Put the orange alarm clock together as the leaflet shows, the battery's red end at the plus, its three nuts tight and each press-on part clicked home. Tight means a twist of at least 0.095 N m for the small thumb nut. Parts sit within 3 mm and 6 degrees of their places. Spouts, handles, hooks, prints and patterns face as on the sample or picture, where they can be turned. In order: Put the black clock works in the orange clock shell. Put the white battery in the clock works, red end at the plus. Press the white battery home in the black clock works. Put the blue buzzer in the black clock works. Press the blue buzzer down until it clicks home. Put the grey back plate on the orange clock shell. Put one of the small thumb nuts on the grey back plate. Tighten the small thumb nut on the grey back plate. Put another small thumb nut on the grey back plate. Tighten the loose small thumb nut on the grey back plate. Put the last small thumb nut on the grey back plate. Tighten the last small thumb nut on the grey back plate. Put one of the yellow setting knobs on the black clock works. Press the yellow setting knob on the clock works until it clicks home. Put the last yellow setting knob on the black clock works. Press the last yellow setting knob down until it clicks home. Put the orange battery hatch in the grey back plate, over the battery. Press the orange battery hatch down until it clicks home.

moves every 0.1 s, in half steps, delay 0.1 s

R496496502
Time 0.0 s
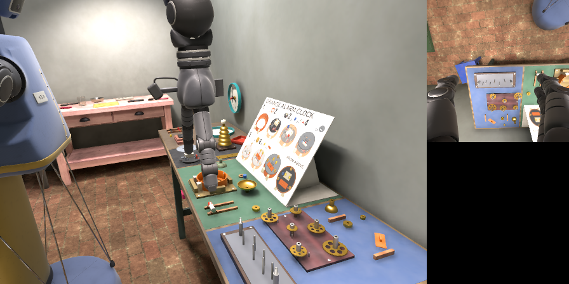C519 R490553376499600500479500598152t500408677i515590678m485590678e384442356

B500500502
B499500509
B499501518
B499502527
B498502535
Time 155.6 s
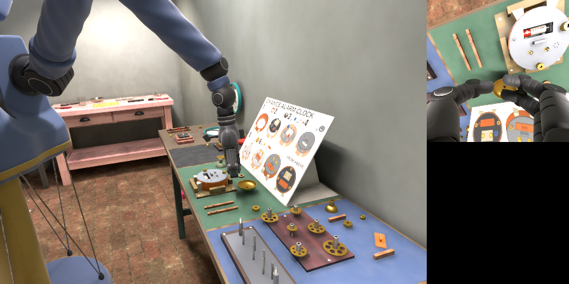C519 R515602457510599493503507600012t500482658i515517660m485516660e430441430

R573488412502498491500
R571488411500498490500
R570486413500498490500
R575486419500498490500
R582488424500498490500
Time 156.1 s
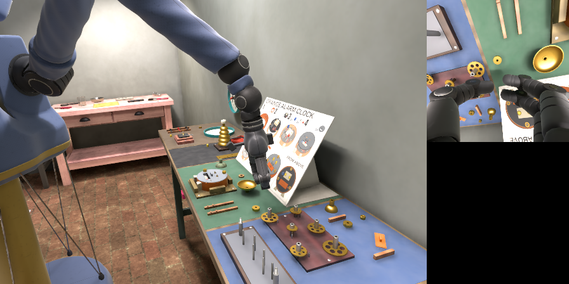C519 R536599432518598496502504600012t500482658i515517660m485516660e432447428

R587492436502498491500
R596496448502498491500
R604502464500498490500
R610506479500498490500
R611510495500500490500
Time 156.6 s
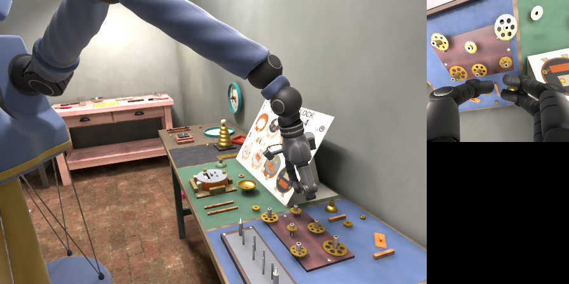C519 R567599415525597499499501600012t500482658i515517660m485516660e444462431

R610516505500500490500
R607526509500498490500
R599536513499498492500
R580542514499500492500
R562544515499500492500
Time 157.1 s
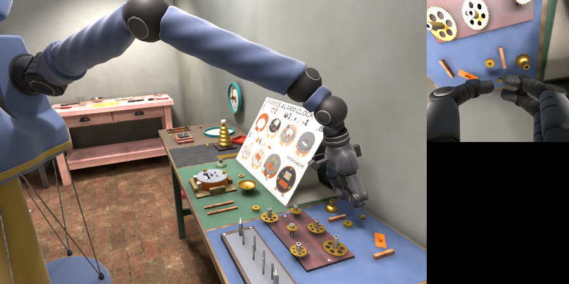C519 R593606416530595500498500600012t500482658i515517660m485516660e462486444

R537536511499500492500
R519530512
R505516506500500497500
hold
hold
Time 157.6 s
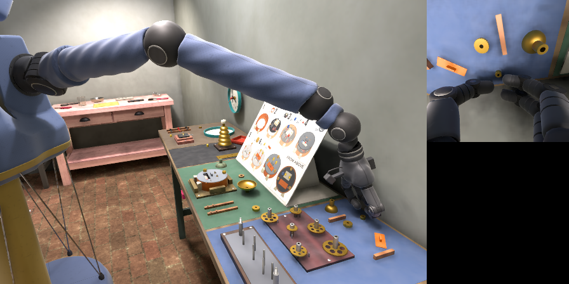C519 R602615418534594501497500600012t500482658i515517660m485516660e465495447

hold
hold
R493502499
R491506498
R493506499
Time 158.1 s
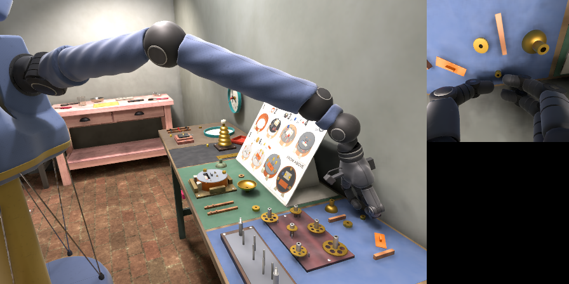C519 R601616418534594501497500600012t500482658i515517660m485516660e465495447

R494508501501500498500
R493508502
R493506499
R494506501
R496508502
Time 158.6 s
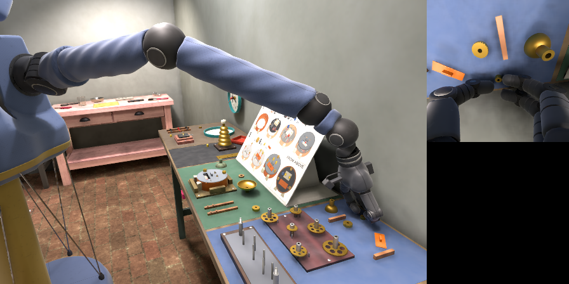C519 R601618418535594501497500600012t500482658i515517660m485516660e465496446

R494506501
R494504501
hold
R496492502
Ri500500501
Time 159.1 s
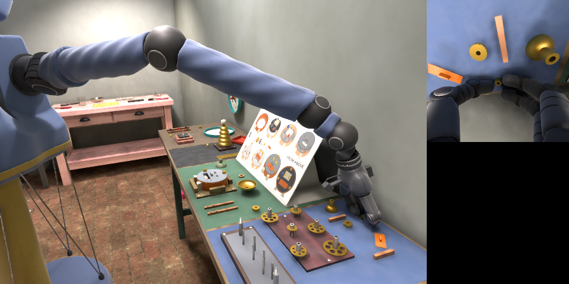C519 R601620418535594501497500600012t500482658i515517659m485516660e465497447

hold
hold
hold
hold
R493496499500496500500t500505500i500495500m500496500
R492496497500494500500
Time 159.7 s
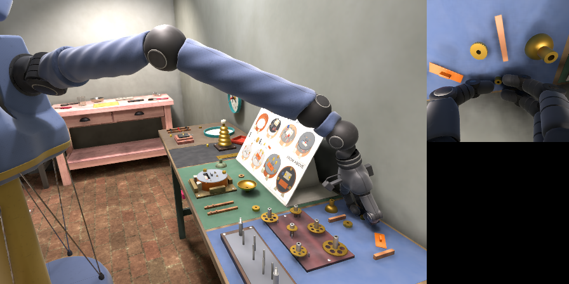C519 R601619418535594502496500600011t500483658i515516660m485516660e465497446

R494496498500496500500i500495500m500495500
R494496501t500504500i500495499m500495500
Rt500499500i500499500
Ri500500499m500495500
Rt500501498i500497498m500500499
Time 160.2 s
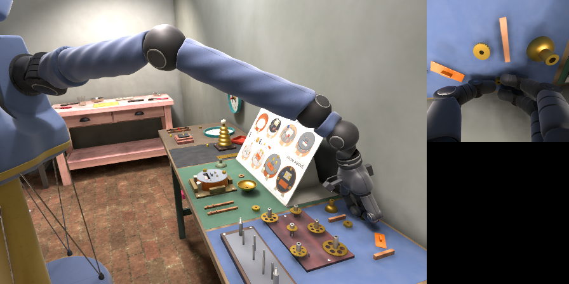C519 R601619417535594502494500600003t500485659i515513661m485508660e465497446

Rt500504498i500495498m500499499
Rt500506497i500494497m500498498
Rt500506497m500498499
hold
Ri500493497
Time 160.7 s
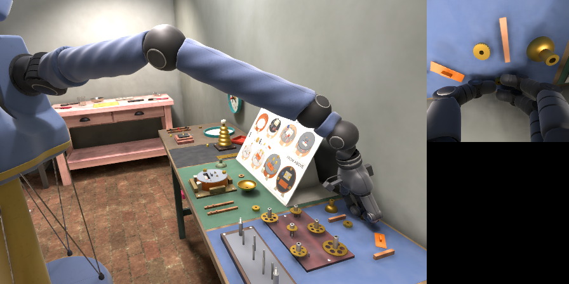C519 R601619417535594502494500600002t500486659i515514661m485507658e465497446

hold
R493498502
hold
hold
hold
R493478502
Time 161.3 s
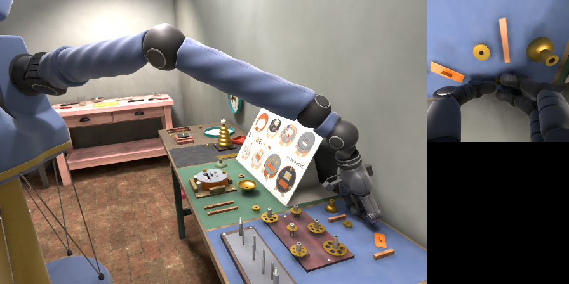C519 R601619417535594502494500600002t500486659i515514661m485507658e465497446

R489458501497494500500
R470444497488474503500e497476498
R448440495479450507500i500491496m500499500e489464489
R422446496476436512500e476450479
R404458496475430513500e468448470
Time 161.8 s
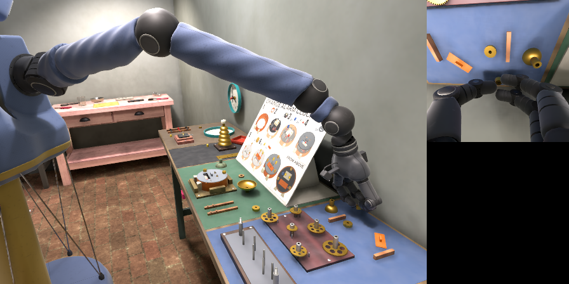C519 R593607417531595500468511594001t500487658i515514662m485506658e458481440

R398468504475424516500e466458469
R398476514477420517500e468462475
R403480524478418518500e480450500
R406484530477416520500e492436529
R408486537478416521500t500505498i500491494
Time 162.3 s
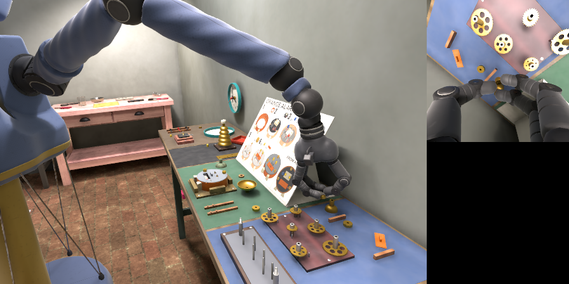C519 R566600421519598495411519542001t500487658i515514662m485506658e447460435

R413488541483416522500
R413490541487414523500
R412492545489412524500
R412494548490410525500
R411494553492408527500e517458579
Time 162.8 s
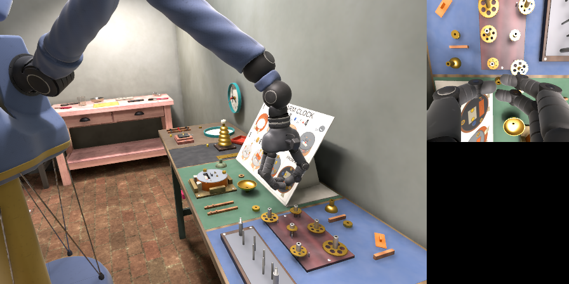C519 R539597434504599489412498452001t500486659i515513661m485506658e445439452

R411494553494408528500e516462581
R409494559497406530500e517466586
R409496559501408531500e518472588
R408498560505410532500e517476589
R409500561505412532500e517482589
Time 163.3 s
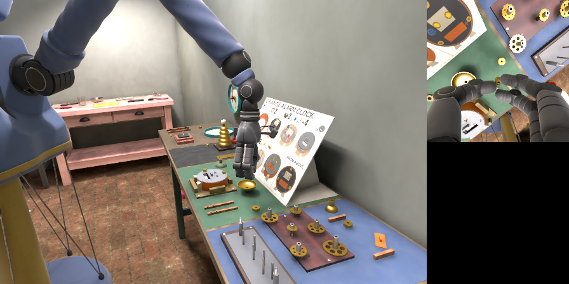C519 R516597448490598483477481405001t500486659i515513661m485506658e446426476

R411502563508418532500
R412506561510424530500
R423510554511428529500
R436514544512438527500
R457518530510456520500e527522554
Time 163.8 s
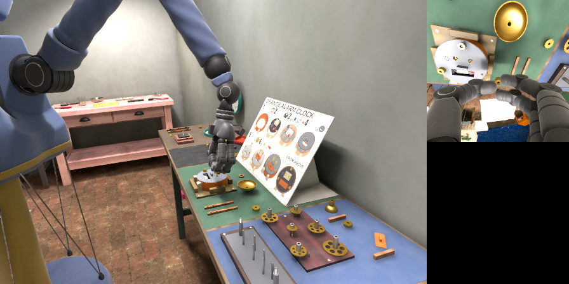C519 R493599464478595477552492415001t500486659i515513661m485506658e448422498

R476520514506474512500e526524538
R488512506504488505500e520520513
Re511514499
hold
hold
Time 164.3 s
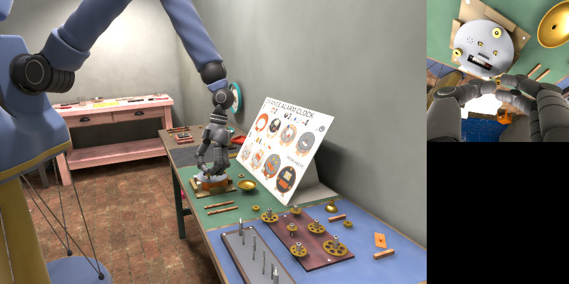C519 R488603467474594476567500426001t500486659i515513661m485506658e450423503

hold
hold
R501498498
hold
hold
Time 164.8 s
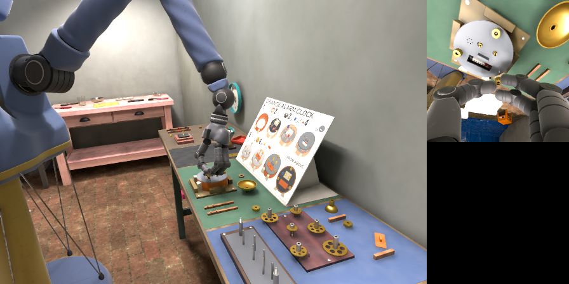C519 R489603467474594477567500426001t500486659i515513661m485506658e450424503

R498498499
R500508500
R503520502500500497500
R503522500
R500516497
hold
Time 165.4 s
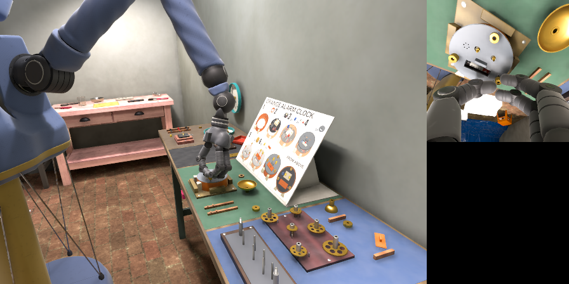C519 R490607467475594476567499426001t500486659i515513661m485506658e453427502

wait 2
R496498499t500505498i500494497
Rt500502499i500498499
R496496499t500499500i500501500m500501500
Rt500497500i500502500m500502500
Rt500495500i500504500m500504500
Rt500495500i500505500m500505500
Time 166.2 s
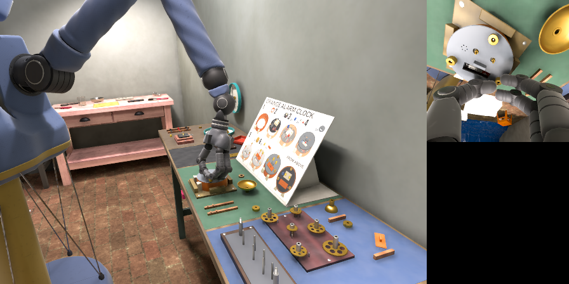C519 R490608467475594476567499426003t500485660i515514660m485507658e453427502

Ri500502500m500507501
Rt500499499m500506501
R497498498501500498500t500501499m500505501
R495500496510500490500m500503501
R494502495523502480500
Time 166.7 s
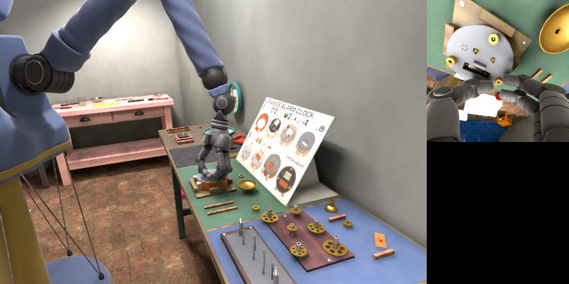C519 R490608467477595478567499426012t500481659i515517660m485515659e452426499

R492502494531502473500e476484436
R491502493535500471500e478490440
R494500495534500473500
R495502496528502476500
R495500496515502487500
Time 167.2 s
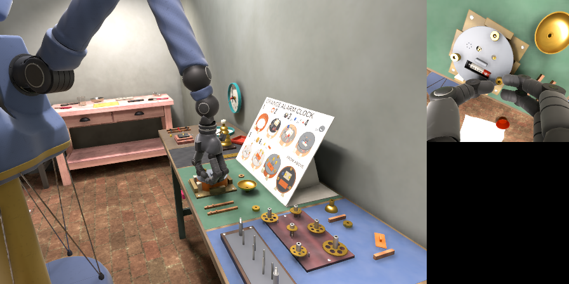C519 R489609467500600506566504425012t500482659i515517660m485516660e444422480

R497498498506500495500
hold
hold
R499498502500504500500t500505500i500495500m500496501
R499498502500506500500
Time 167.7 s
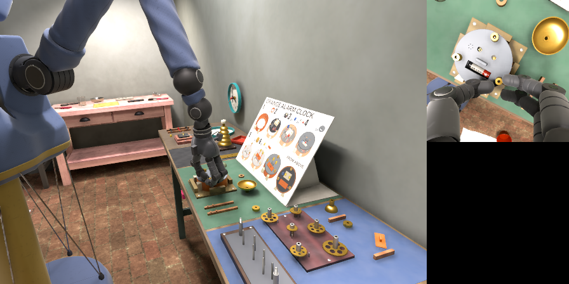C519 R489610467504599511566505425012t500482659i515517660m485516660e443422477

R497498500499506502500t500505500i500499500m500495500
R497496500500506503500t500501500m500494500
R499498502502508501500t500499499i500501499
R499498502502514501500t500500499i500497499m500500499
R496496502502544504500t500503498i500495498m500500498
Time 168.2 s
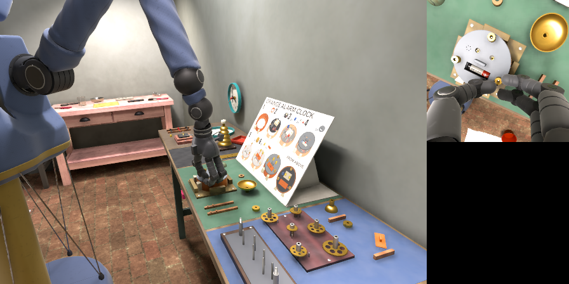C519 R489610467503599511560507420004t500485659i515516660m485509660e443422476

R496496505501578508500t500503499i500496499m500501499
R496496505503594510500
R498496506504594511500i500496499m500499500
R499498507504594511500t500504497i500496498
R502498507503596512500m500498499
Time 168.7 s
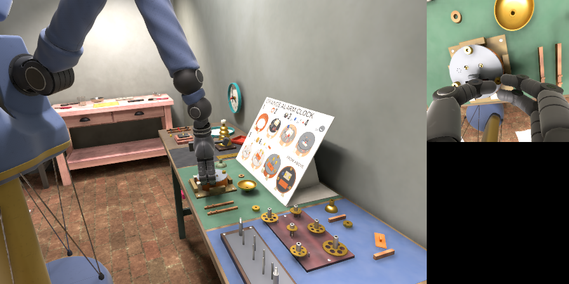C519 R489609469504599511478512403003t500486659i515514660m485509659e438422466

R502498507503596512500t500505497i500495498
R504498505503594510500
R504496505503596510500
R505498504504596511500
R506498502504596511500t500506497i500494497m500499499
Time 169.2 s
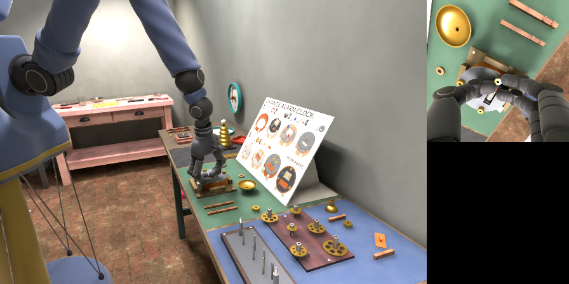C519 R490609470504599511408508461002t500486658i515514660m485508658e434424454

R506498499503596512500e494526452
R506498499503594512500
R504498498503594510500
R502498497503596510500
R502498497504596511500
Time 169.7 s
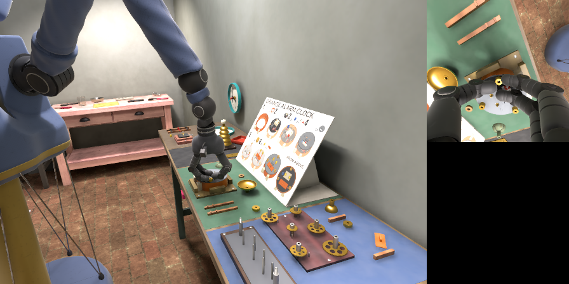C519 R492609470504599511409499541002t500487658i515515661m485507658e430429442

R501500496503598512500
R499500494503598512500
R499500494503600512500
R496500495504600511500
R496500495504600511500
